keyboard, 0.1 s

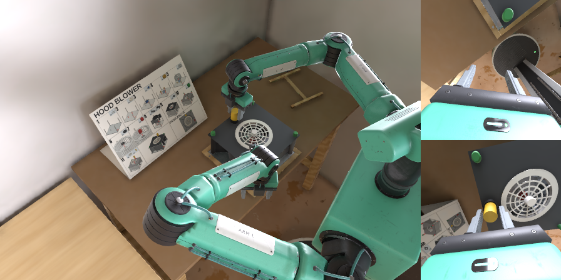R 93 1112 915, 0 100 0, 71 0 -71, 39. L 148 1130 583, 0 100 0, 100 0 -3, 70. Base. Camera 1277, 0 81 58, 100 0 0

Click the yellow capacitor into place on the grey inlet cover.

R> a1 r12
